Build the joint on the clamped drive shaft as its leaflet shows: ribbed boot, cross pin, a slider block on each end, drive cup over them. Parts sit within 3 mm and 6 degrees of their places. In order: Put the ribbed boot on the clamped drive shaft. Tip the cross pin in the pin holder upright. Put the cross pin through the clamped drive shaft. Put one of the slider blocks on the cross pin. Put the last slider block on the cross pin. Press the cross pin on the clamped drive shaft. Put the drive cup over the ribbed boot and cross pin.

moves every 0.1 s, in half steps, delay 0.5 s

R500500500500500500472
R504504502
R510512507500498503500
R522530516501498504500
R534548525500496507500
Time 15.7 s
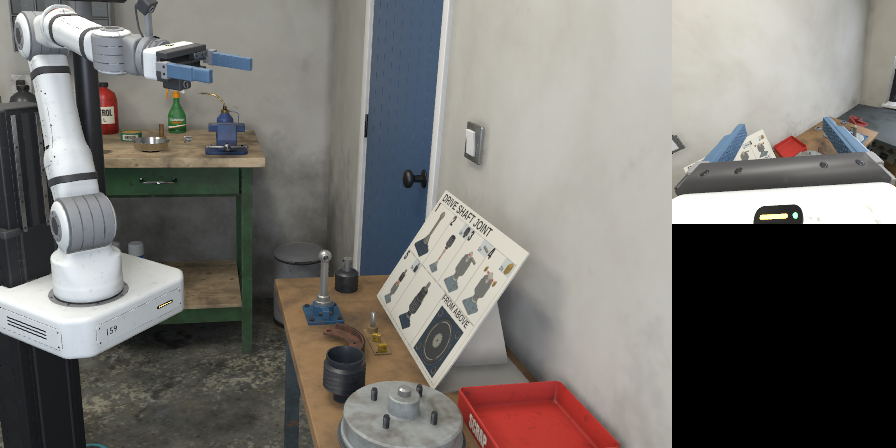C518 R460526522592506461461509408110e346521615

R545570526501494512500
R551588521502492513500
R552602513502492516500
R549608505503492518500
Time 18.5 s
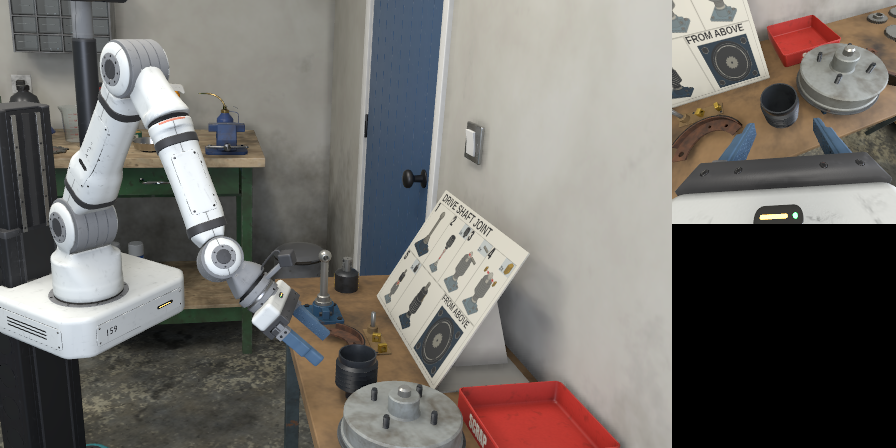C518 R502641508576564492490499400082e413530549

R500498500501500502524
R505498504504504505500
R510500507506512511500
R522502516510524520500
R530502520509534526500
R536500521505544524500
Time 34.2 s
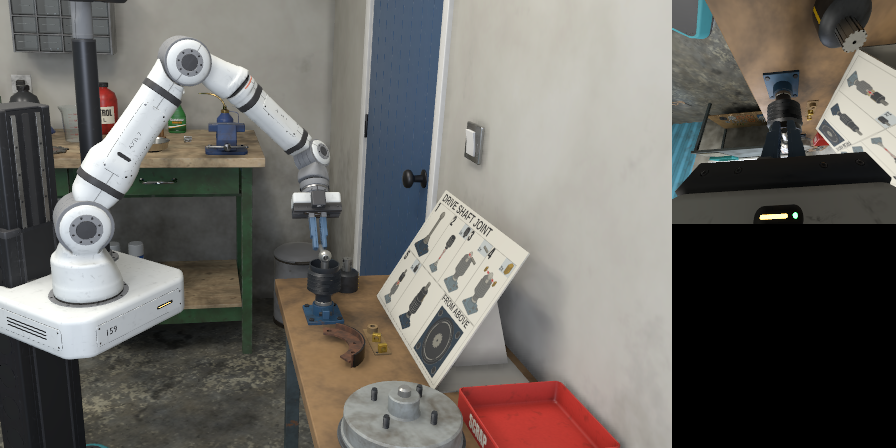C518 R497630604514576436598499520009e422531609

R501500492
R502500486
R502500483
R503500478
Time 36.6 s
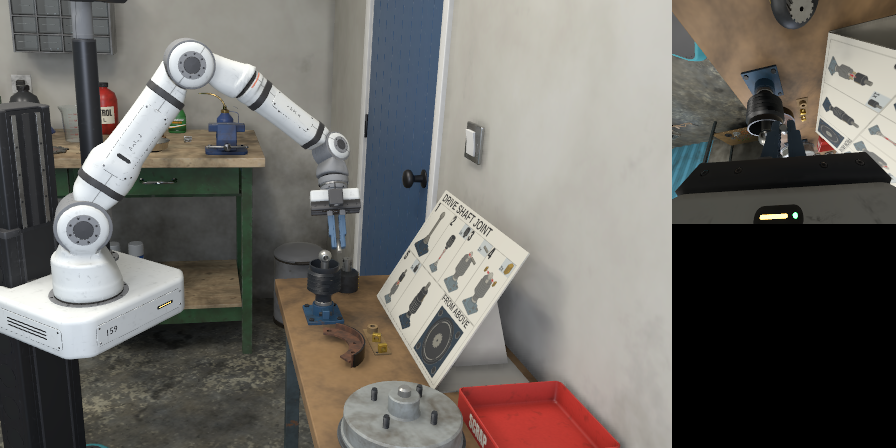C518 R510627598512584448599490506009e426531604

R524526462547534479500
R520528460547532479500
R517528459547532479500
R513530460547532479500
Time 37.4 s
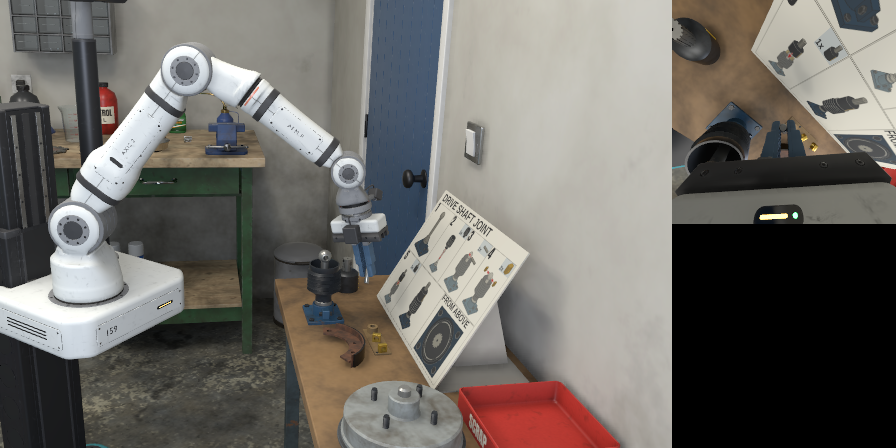C518 R524637582526597501584478451009e430532585

R505542471535526483500
R504538482520516490500
R504528492509508496500
R500514500
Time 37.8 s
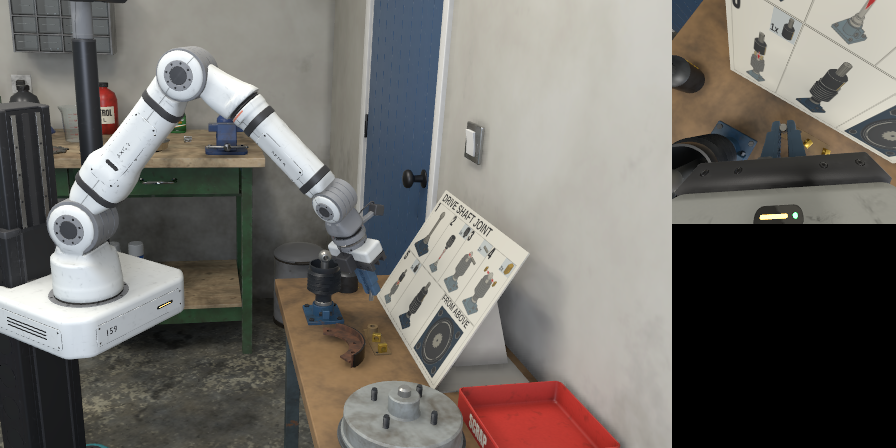C518 R527643574541588524568488428009e431534575

R498506501
hold
hold
hold
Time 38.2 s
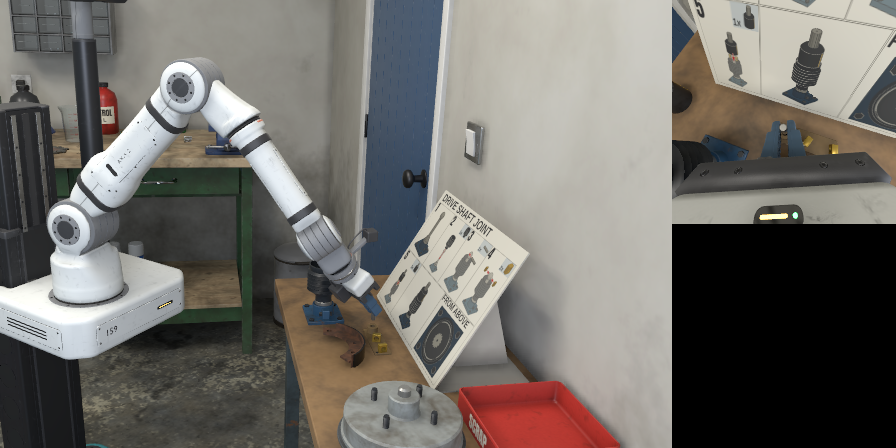C518 R528651569553578534556498417009e435538567

R501500502500500503500
R501504502495500506500
R501506502493500508500
R500508500
R500508500
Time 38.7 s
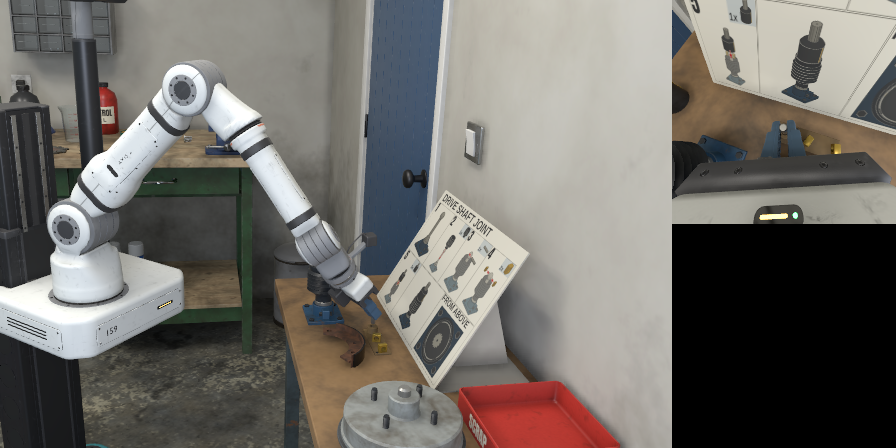C518 R528653569553578534555499417009e436539566

R500510500
R500508500
R500508500
R500510500
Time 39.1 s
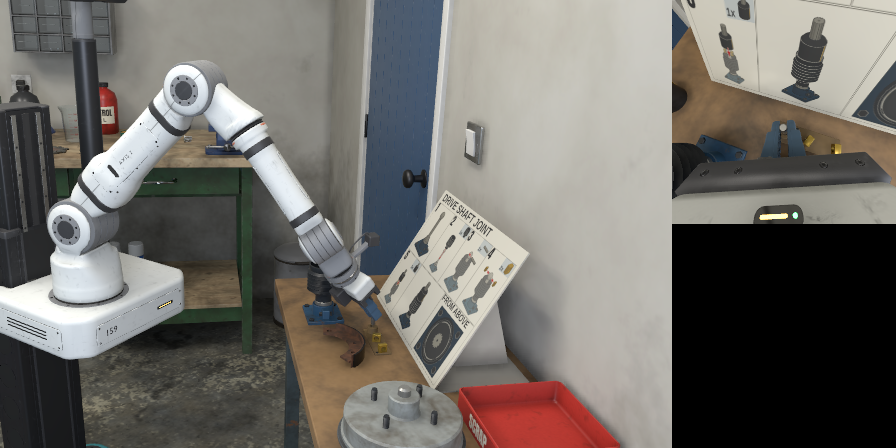C518 R528653569550580532555499417009e437540567

R498512501
R498508501
R500504500
hold
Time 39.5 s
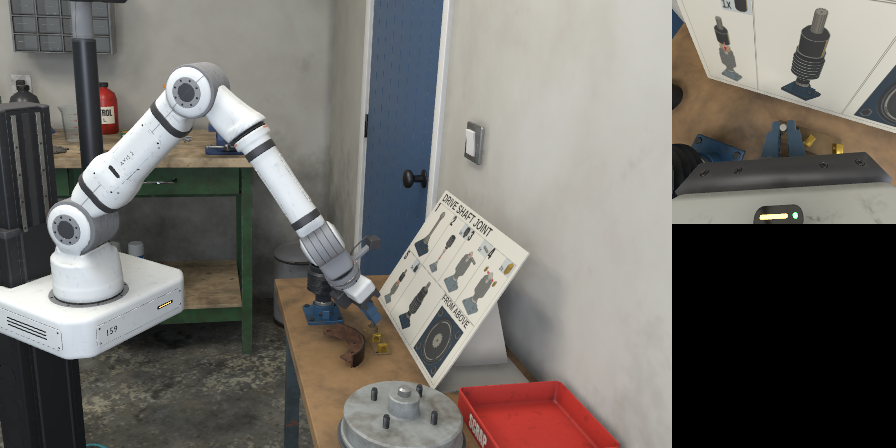C518 R528655569550581532555499417009e438541567

R500500500
hold
hold
hold
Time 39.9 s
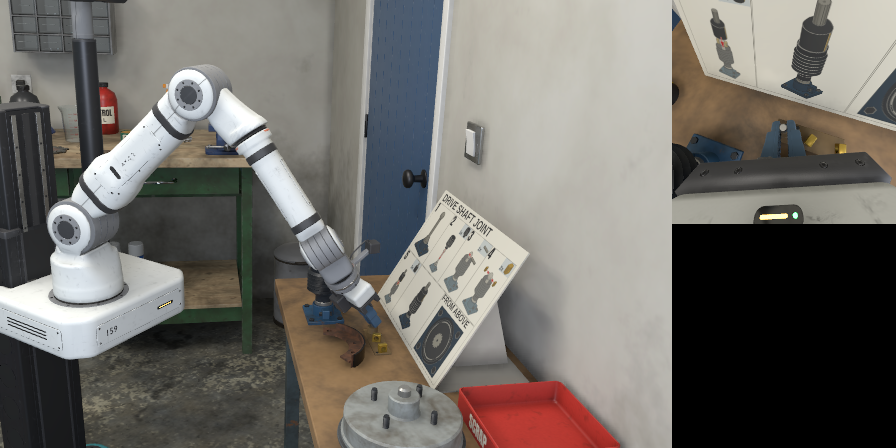C518 R528657569550581532555499417009e439542567

R500500500500500500513
hold
hold
hold
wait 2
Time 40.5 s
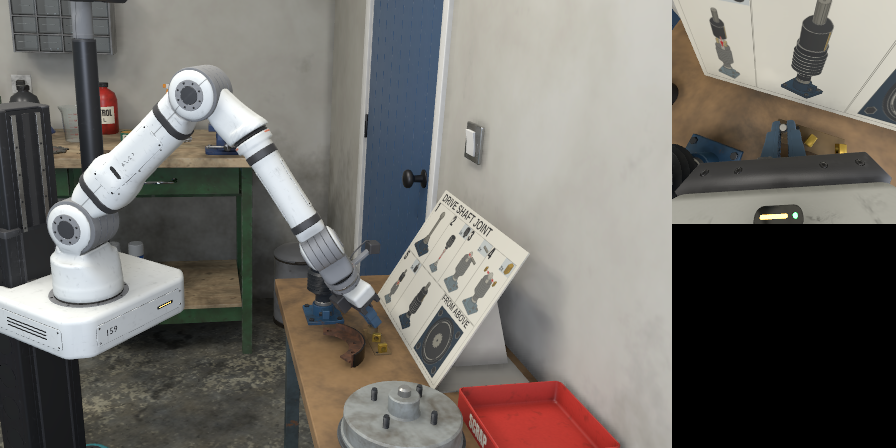C518 R528657569550581532555499417009e439542567

R500496500502500499500
R500492500505500494500
R501484502509500486500
R500476503516498478500
R500474500515498476500
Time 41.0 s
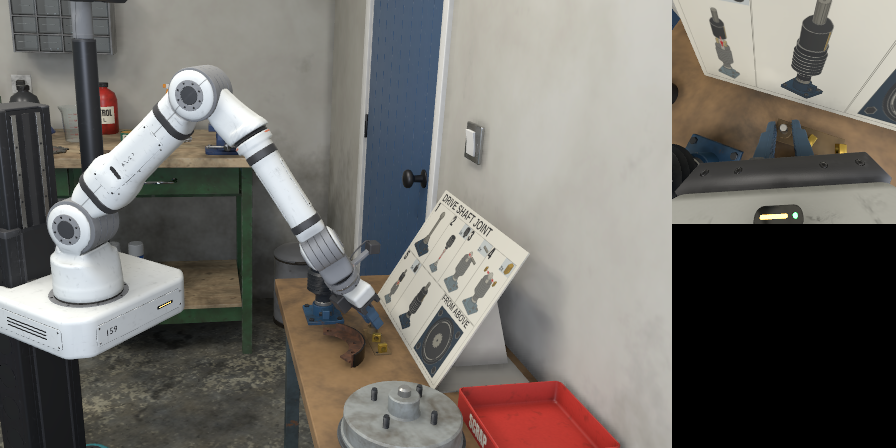C518 R528657569550581532555499417022e439542567

R500478497513500480500
R502488499509500488500
R500494500
R500498500500500497500
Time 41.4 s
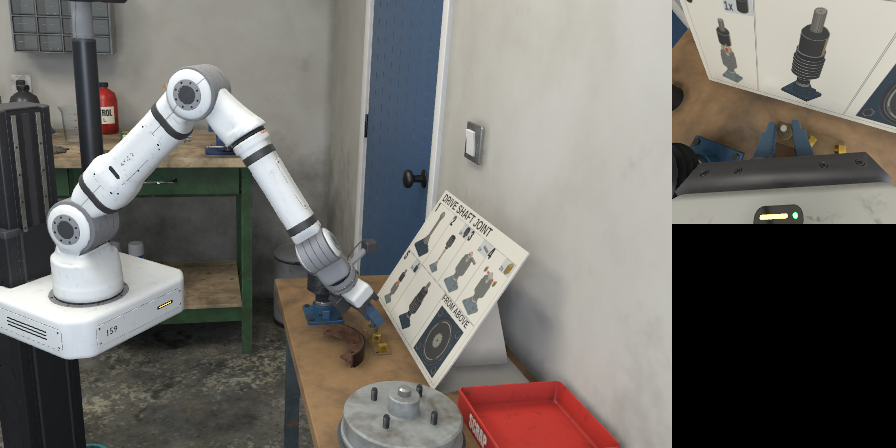C518 R528655569555576535555499417022e438541566

hold
R501500502500500500500
R500500500
hold
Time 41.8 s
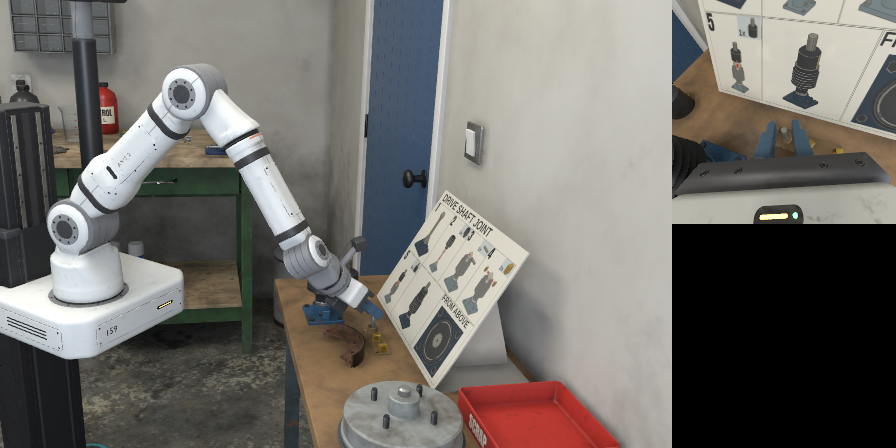C518 R528652569563566542556499417022e437541563

R498498501500500500478
hold
R500500500
hold
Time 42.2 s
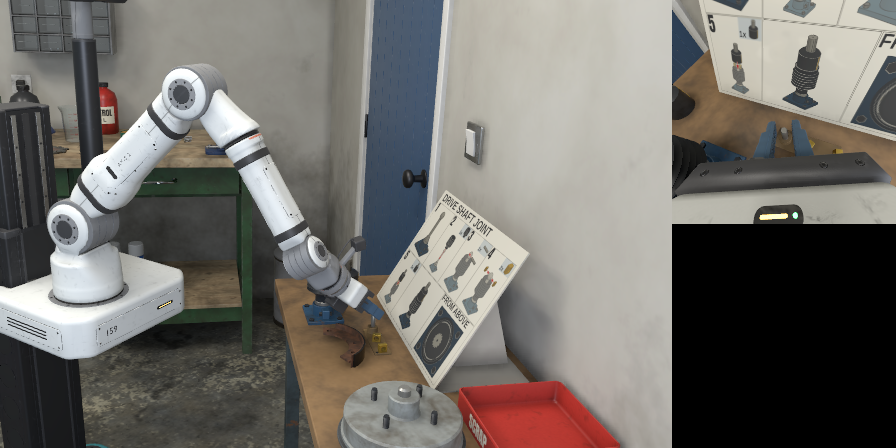C518 R528652569563566542556499417022e437541563

hold
hold
hold
hold
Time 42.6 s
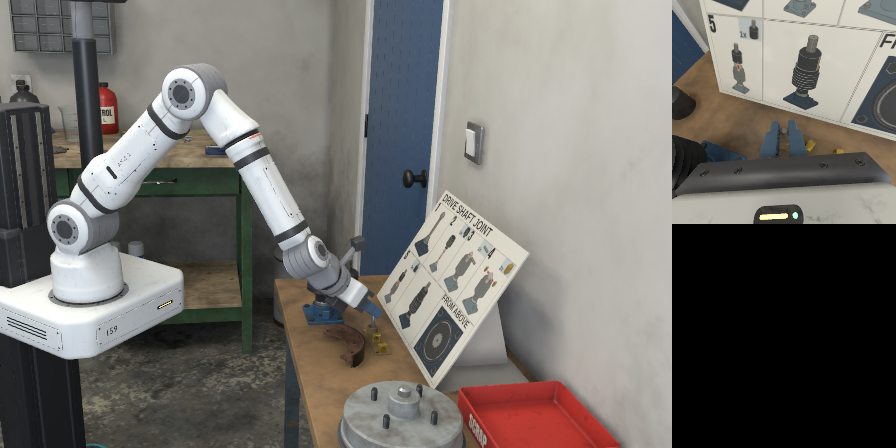C518 R528652570563566542556499417010e437541563

R500488500
R500474500
R500448500
R498432501498500501500
R493422510491494504500
R485424524479486509500
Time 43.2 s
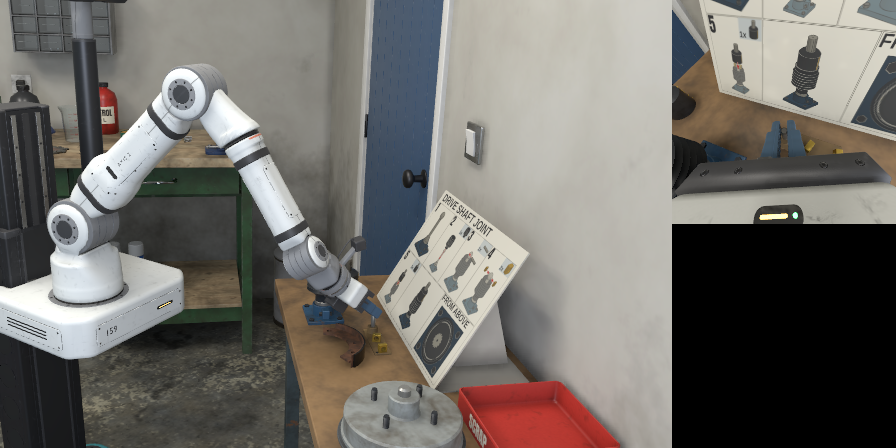C518 R528652569563566542556499417009e437541563

R475436539465478514500
R466450548455472519500
R463460551450470523500
R463462551448468524500
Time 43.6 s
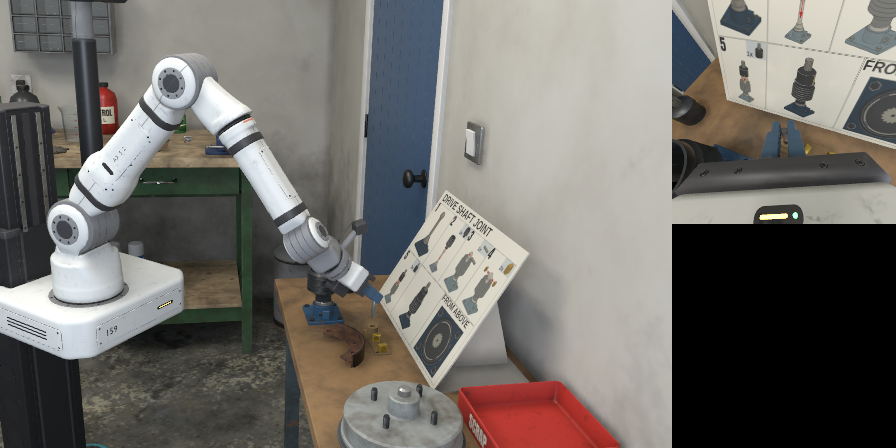C518 R528643569563566541556499417009e432536565

R463466551447468523500
R462468549447468523500
R462472546447470523500
R463474543448470524500
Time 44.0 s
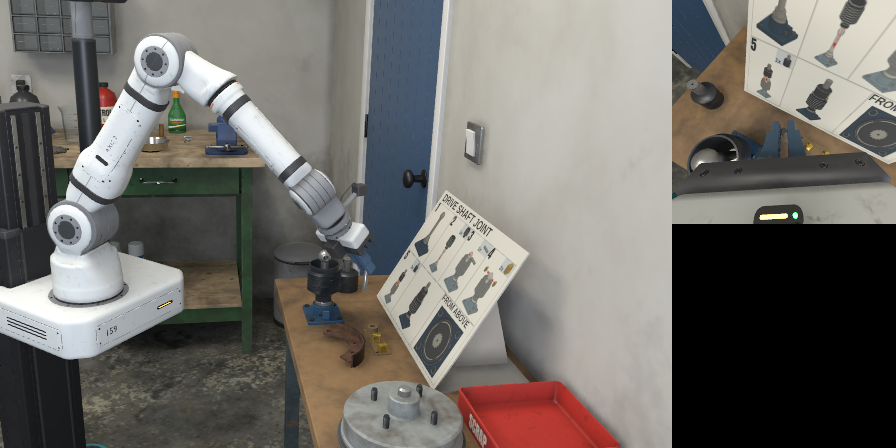C518 R523629577549581531569485429009e422528573

R464478542447468523500
R464482542447468523500
R463490541447468523500
R465498539448470524500
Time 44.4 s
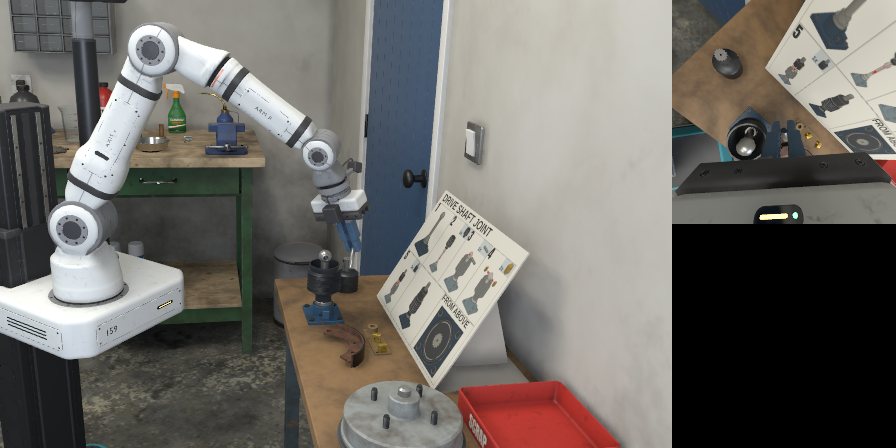C518 R515622587532594508585475453009e415524583

R464510535448470524500
R466524531447470523500
R469542521453472521500
R472554513461476517500
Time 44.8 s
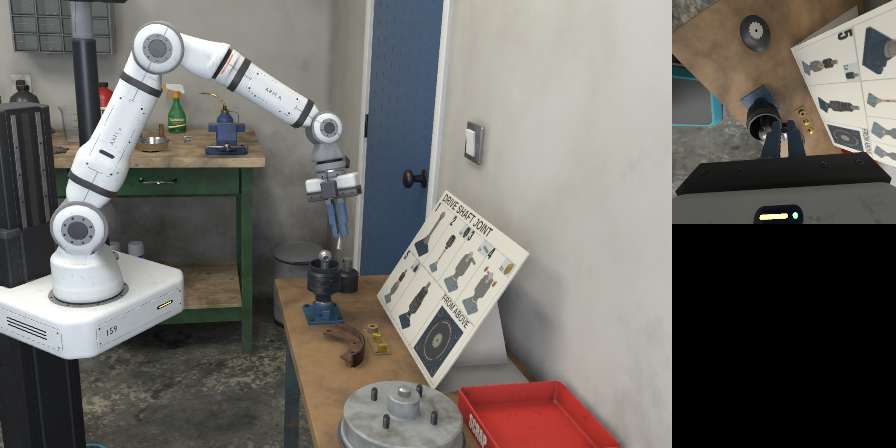C518 R508618596520596478595476481009e414523592

R481548505474484512500
R487534500485492506500
R494516499494496502500
R499508498
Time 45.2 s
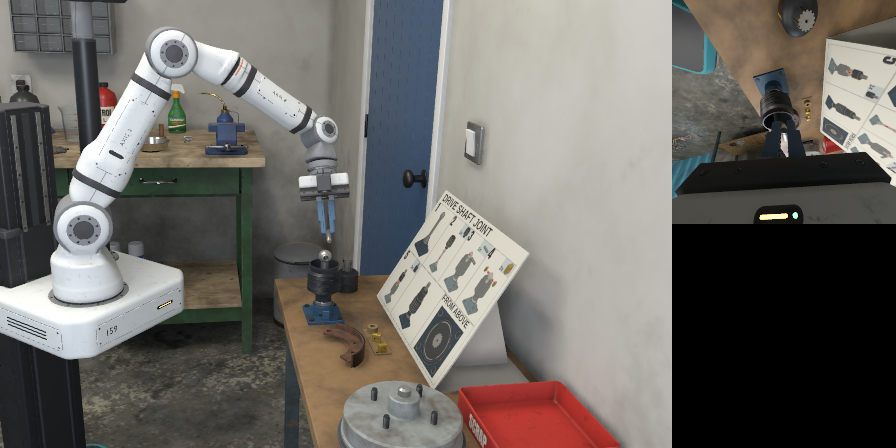C518 R501621603514584448599489508009e417526602

hold
hold
hold
hold
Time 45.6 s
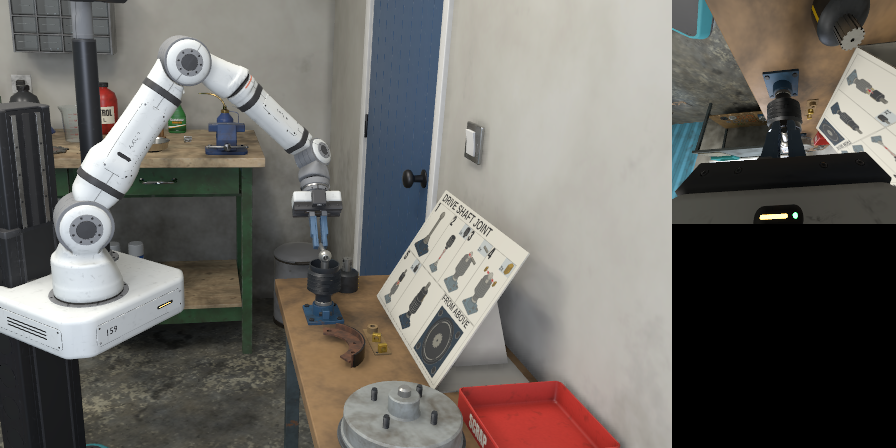C518 R497630603513575436598499519009e422530609

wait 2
R500498497
R501498494
R501498492
R502500489
R500500487
R500500487
R502498489
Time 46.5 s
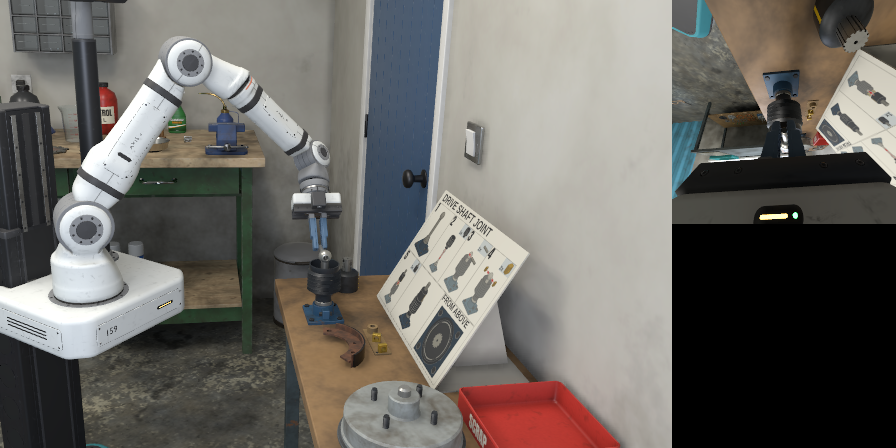C518 R497630603514575436598499520009e422531609

R503500488
R503500488
R500500487
R500500487
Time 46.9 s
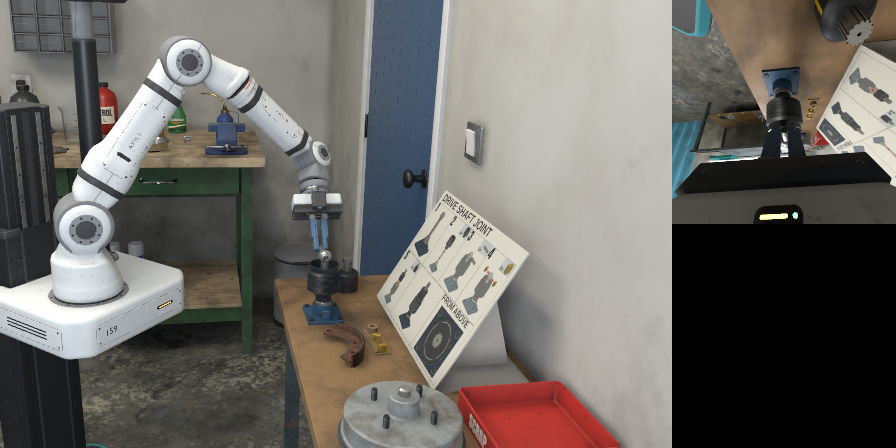C518 R498630601514575436598499520009e422530608

R502500489
R503500488
R503500488
R502500486
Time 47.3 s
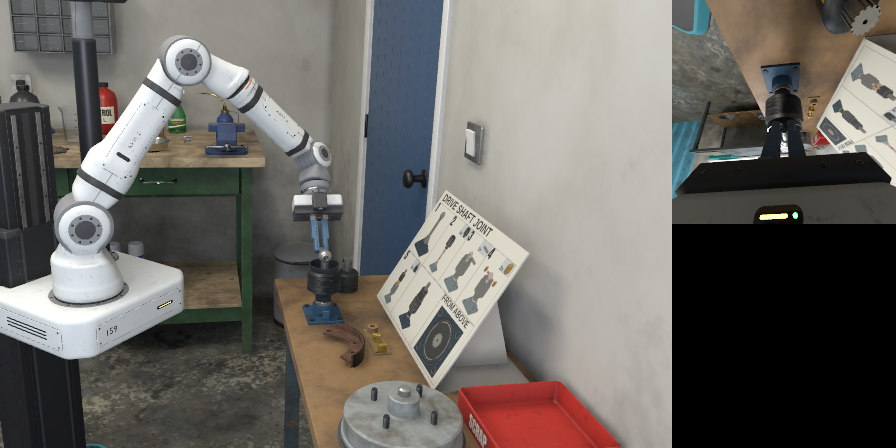C518 R498630599514575436598499520009e423530607

R500500487
R502500489
R502500489
hold
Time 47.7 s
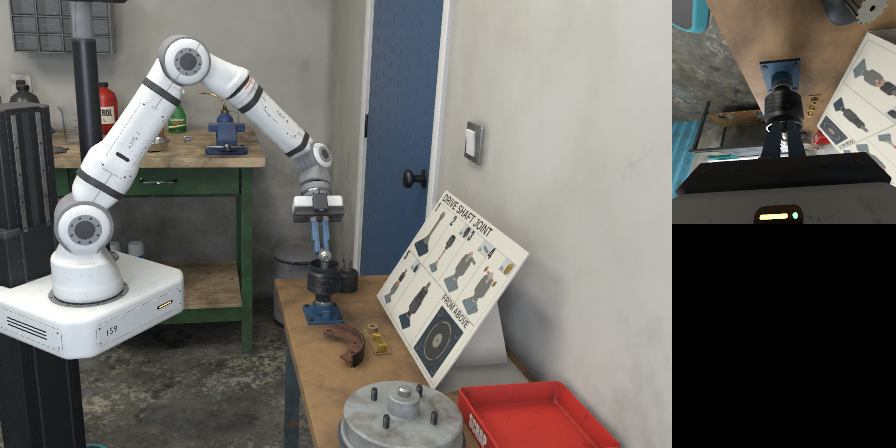C518 R499630597514575436598499520009e423530606

hold
R500500500
hold
R500500500500500500512
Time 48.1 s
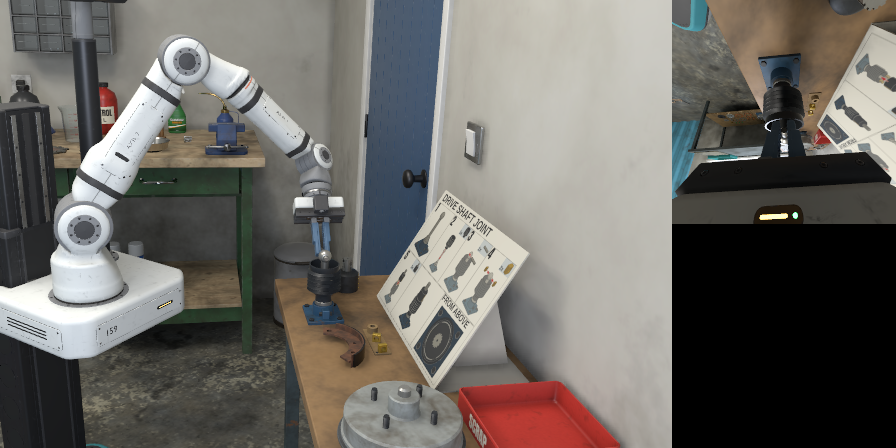C518 R499630594514575436598499520009e423530605

hold
hold
hold
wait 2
R498490507
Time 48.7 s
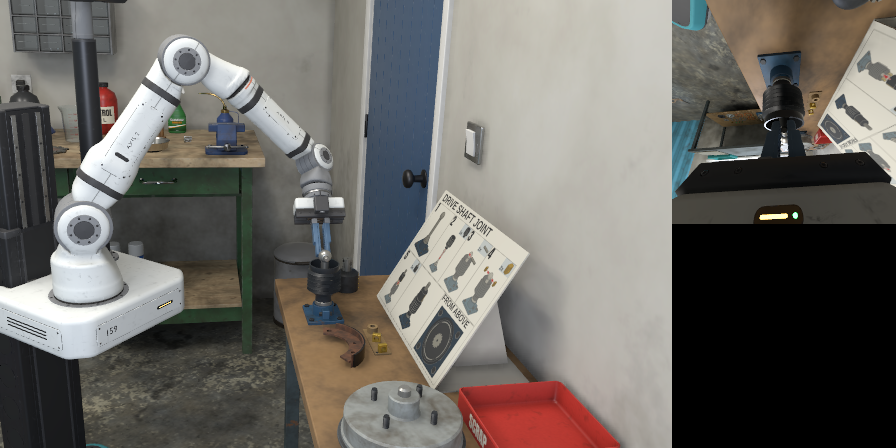C518 R499630593514575436598499520009e423530605

R496480515
R496472518503500500500
R498472511507498502513
R504484489516498505500
R508498464525496506500
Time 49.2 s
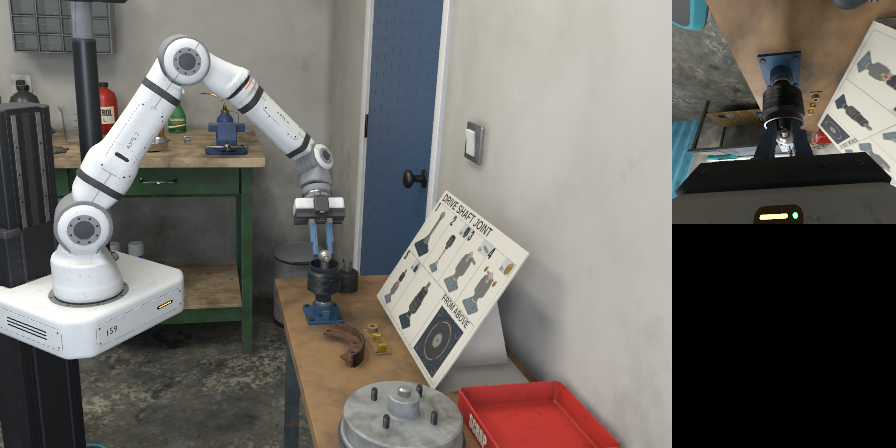C518 R499630593514575436598499520021e423530605

R512510440532496509500
R515516431536494511500
R520518427538494511500
R523520427537492509500
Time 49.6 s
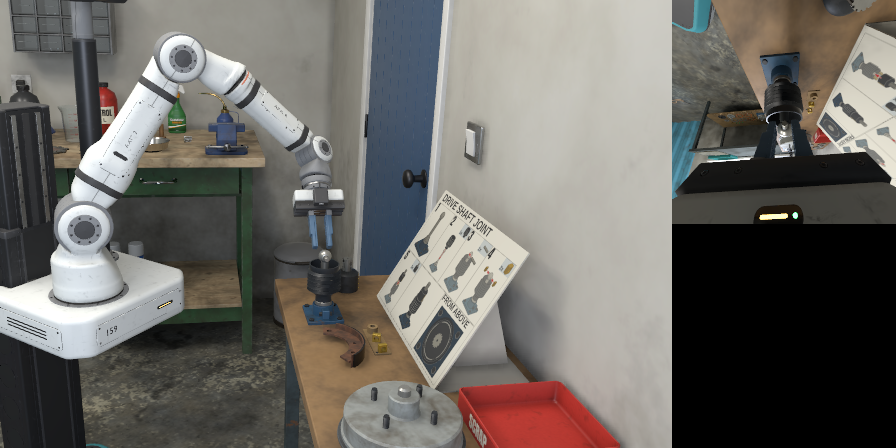C518 R499625596514577437598499520021e420528604

R524524426537492509500
R528528428537492509500
R534534426540494510500
R539538425538494511500
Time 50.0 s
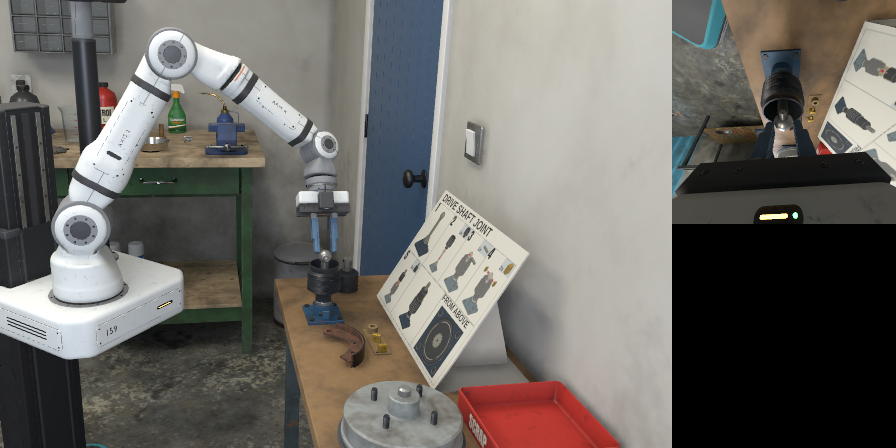C518 R501626586510588454597501523031e419526596

R546544425538494511500
R553550427537494509500
R561558431533494507500
R564562439528494507500
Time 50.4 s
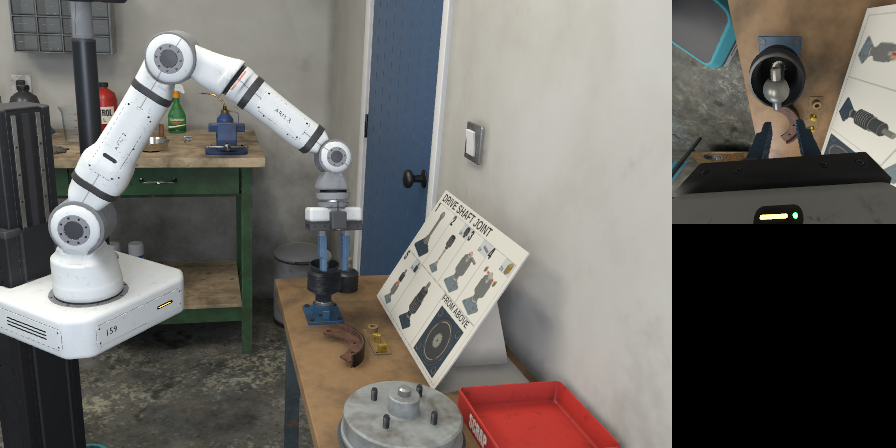C518 R506631572505597478596502529034e423528585

R565562453522496506500
R558556464516496505500
R542540476511498502500
R528524487
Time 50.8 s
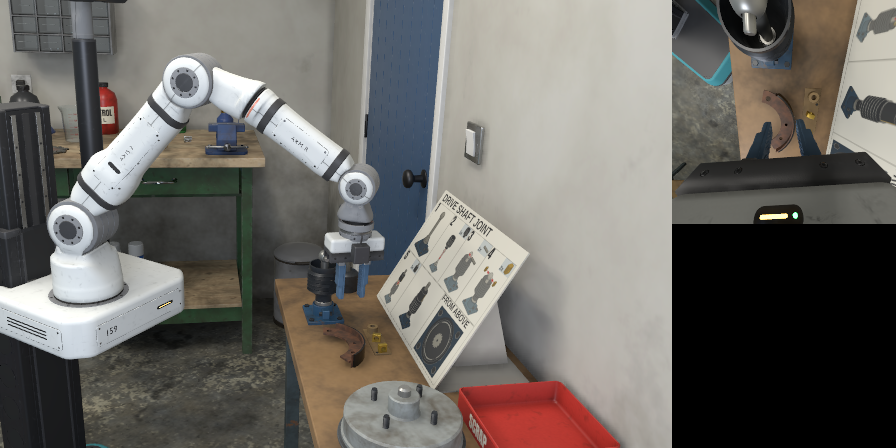C518 R515640557497600505595501533034e437539571

R512510493502500499500
hold
hold
hold
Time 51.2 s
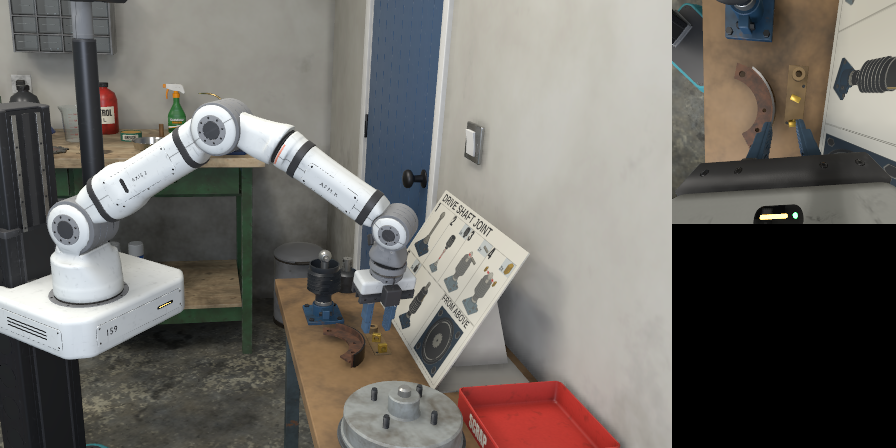C518 R528652546492598521593500536034e451559560

hold
hold
R500506503
R500512503
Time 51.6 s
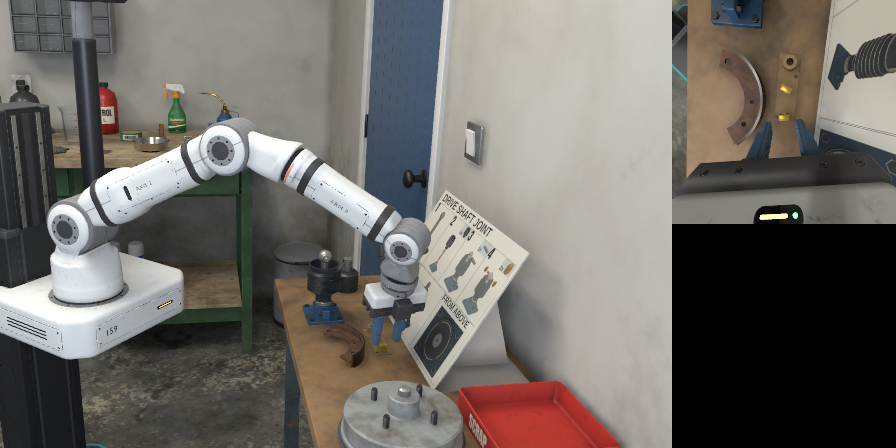C518 R532655545491597523593500537034e455565558

R498522507
R498528507
R496526508
R498518504
hold
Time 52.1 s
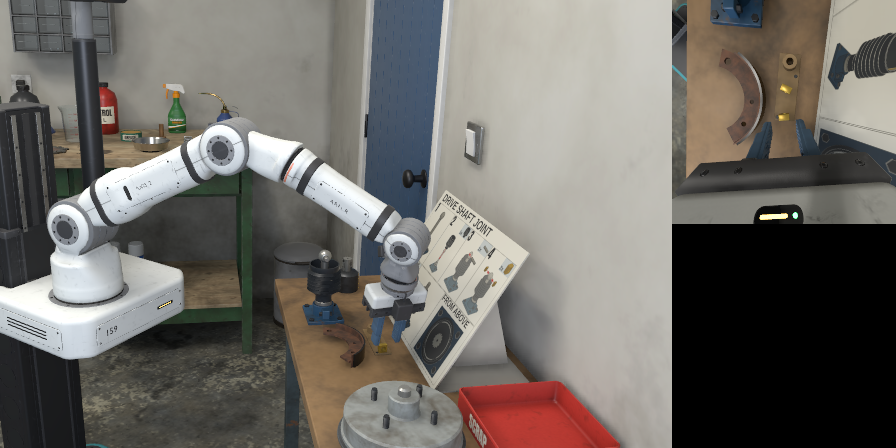C518 R532655545492597523593499536034e455565558

hold
R500500500500500500466
hold
hold
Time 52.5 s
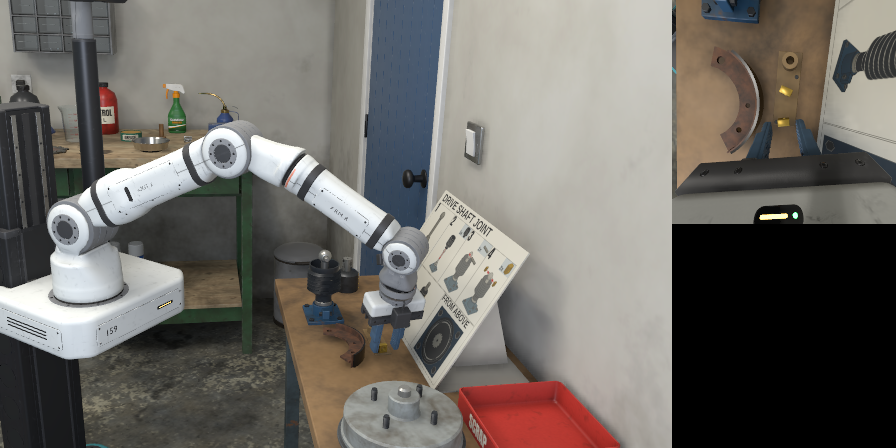C518 R531660546491597523593500537034e456566558

hold
hold
hold
hold
hold
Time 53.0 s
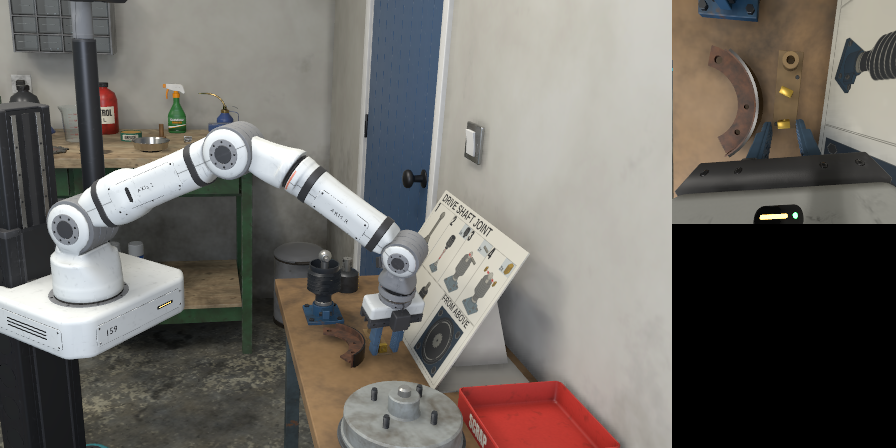C518 R531661546491597523593500537033e456567558

R498486501
R498472504
R488452514496502498500
R475438527488504497500
R458432547479508496500
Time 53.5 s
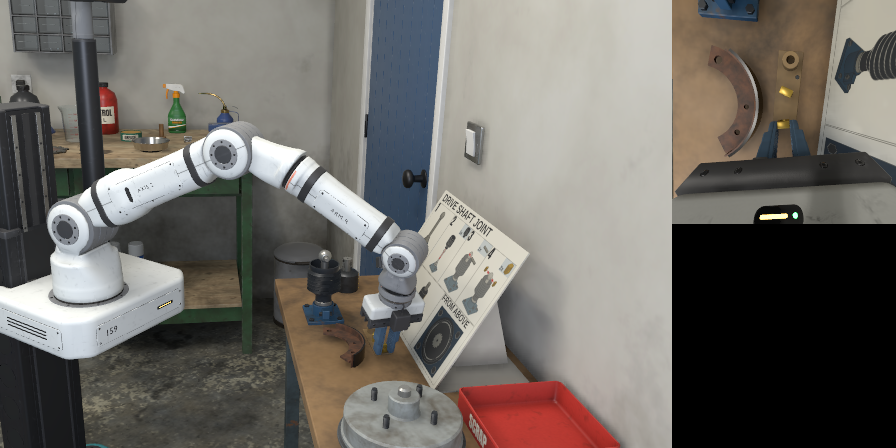C518 R531661546491597523593500537017e456567558

R444434562472510493500
R436440571471512492500
R434438572470510493500
R434438572470510493500
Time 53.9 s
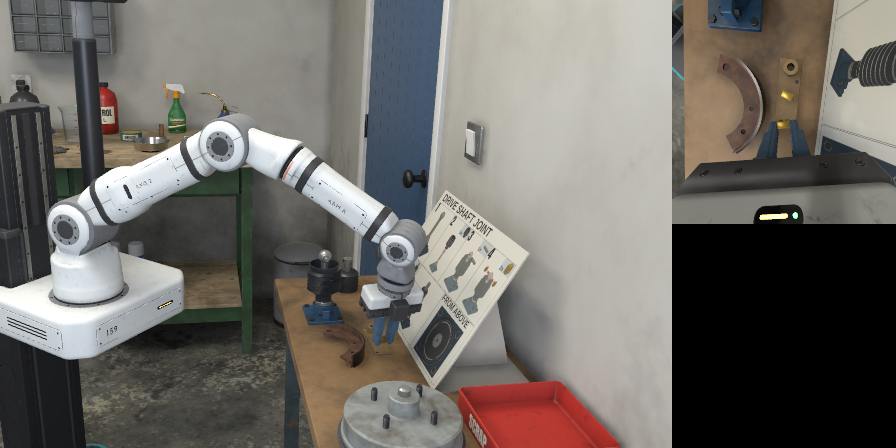C518 R530655548492597522593499536017e454563559

R436440571470512493500
R441446565472512493500
R450452556476508495500
R466466538485506496500
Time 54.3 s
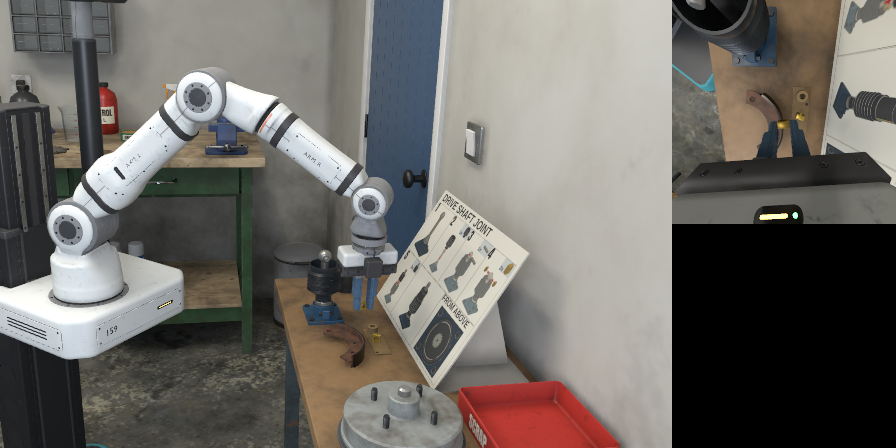C518 R519642560499600504596500529017e441543571

R478480524490504497500
R490492510
R496496505
hold
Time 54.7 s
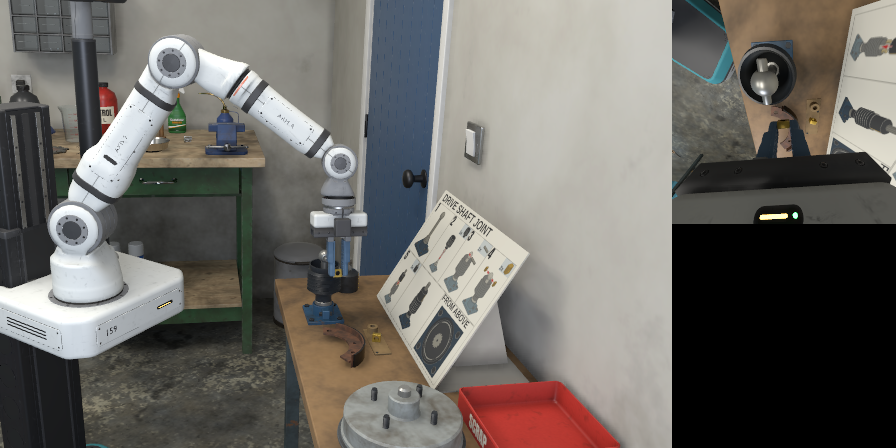C518 R506631573504599484598499522017e425529583

hold
hold
hold
hold
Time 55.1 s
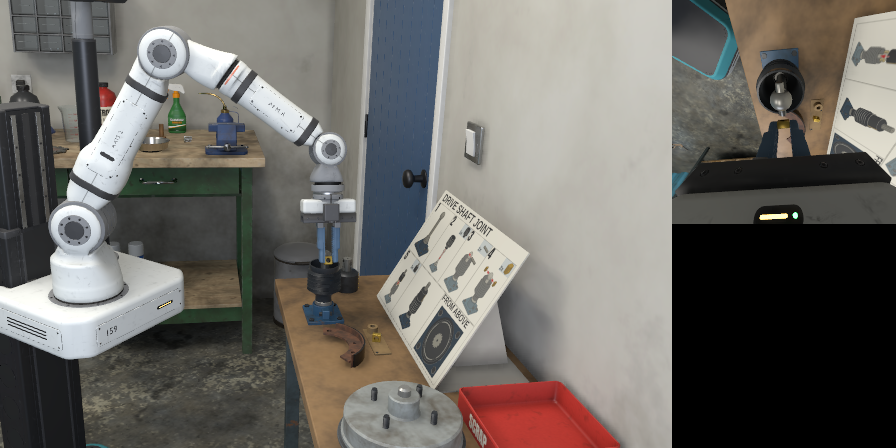C518 R502627578506597478598499519017e418525587

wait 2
R498500504
R497500510503500500500
R497500512
R498500511503500500500
R499502508508500501500
R500506503517500502500
R500508500529500505500
R500506500536500508500
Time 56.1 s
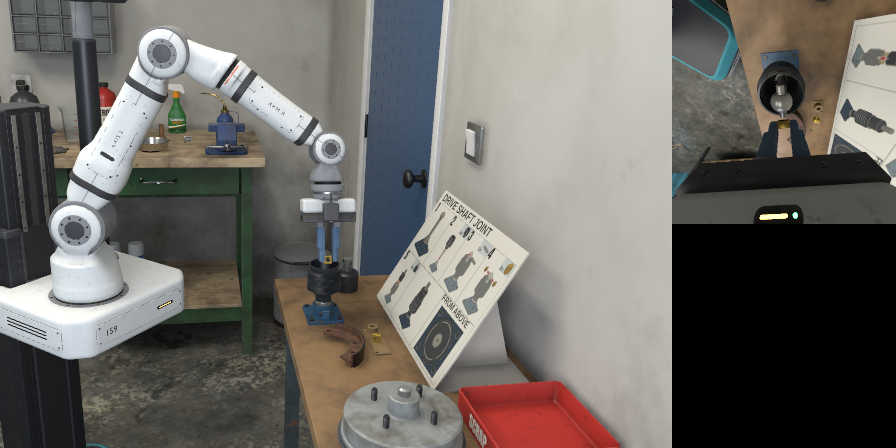C518 R502627579505597478598499519017e418525587

R500504503540500507500
R500502503540500507500
R498502501539500508500
R500502503535500506500
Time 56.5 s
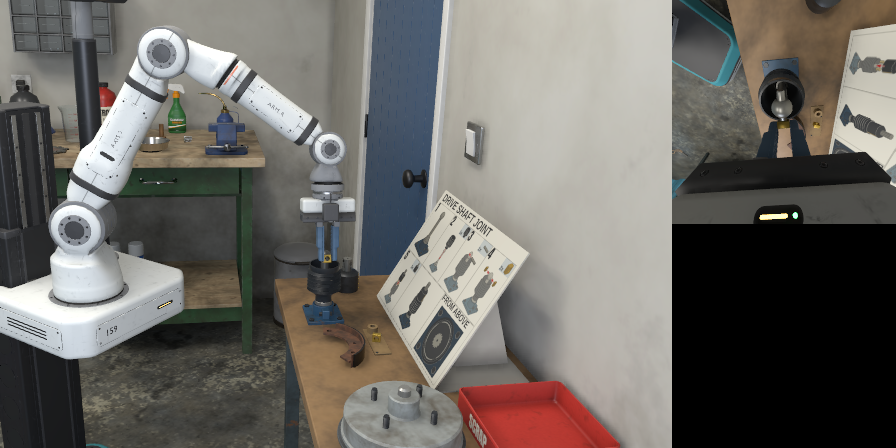C518 R502628580504599484598499519017e418525587

R501500504522500503500
R499498506
R499500508
R497500510
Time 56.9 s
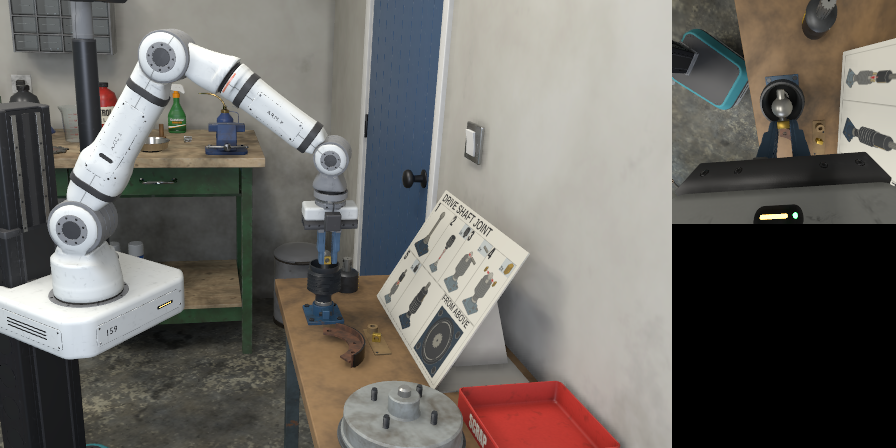C518 R501629581499599510598499519017e421527581

hold
hold
hold
R500500500500500500511
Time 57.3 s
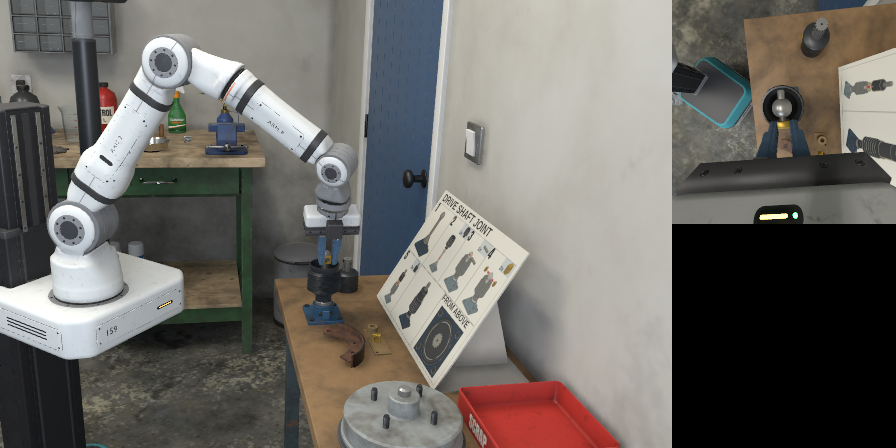C518 R501629581496596526598499519017e424528577

hold
hold
hold
hold
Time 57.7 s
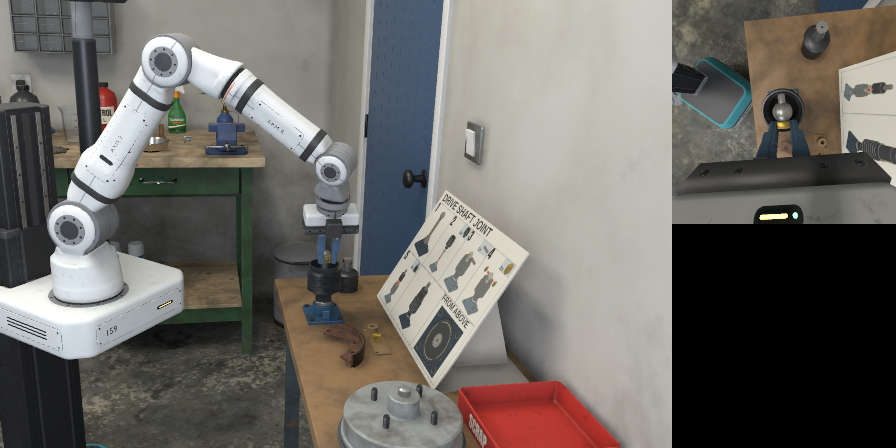C518 R501629582496597526598499519017e423528578

hold
hold
hold
hold
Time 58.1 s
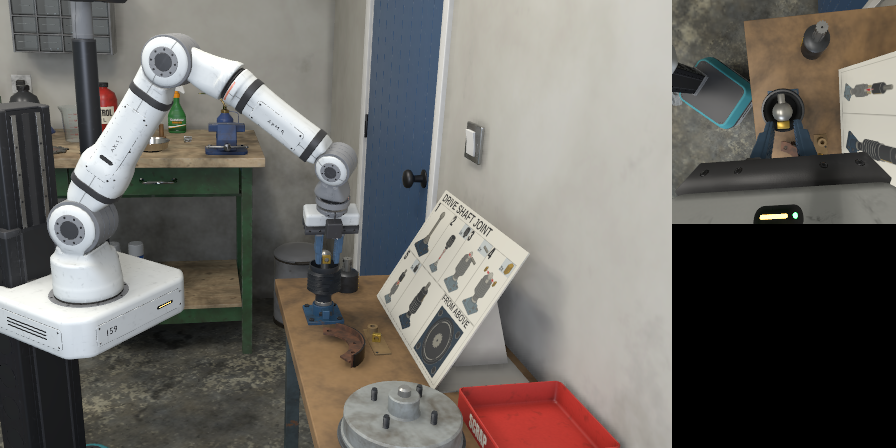C518 R501629582496597526598499519028e423528578

hold
hold
hold
hold
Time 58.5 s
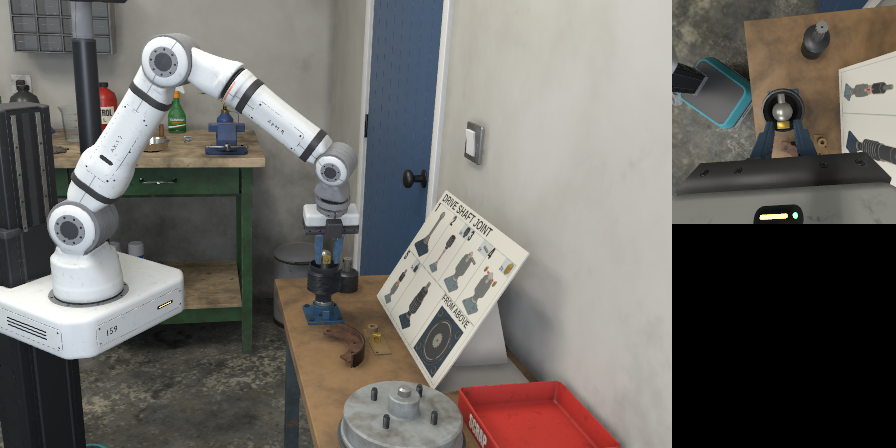C518 R501629582496597526598499519028e423528578

hold
hold
hold
hold
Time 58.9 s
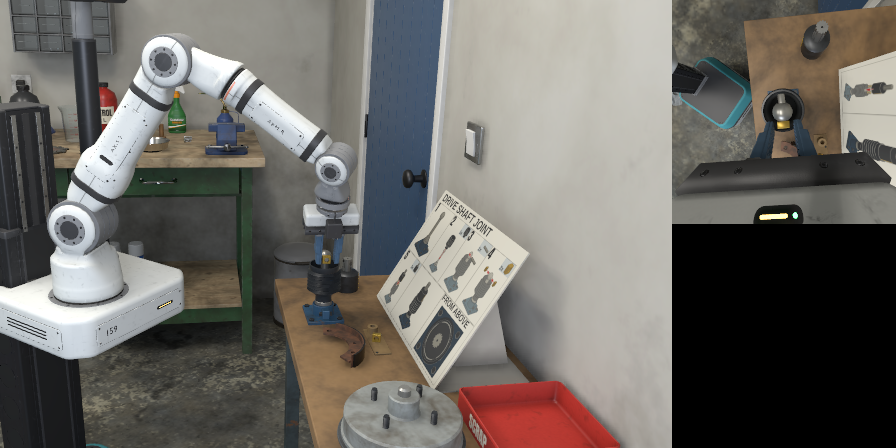C518 R501629582496597526598499519028e423528578

hold
hold
hold
hold
